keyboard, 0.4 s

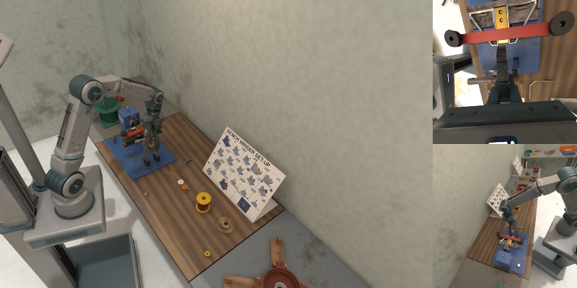R -256 983 1110, -13 99 -11, 77 17 61, 16. Base. Camera 2033, 6 68 73, 100 -9 0

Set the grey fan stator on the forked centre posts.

> a1 f7 s1 x16
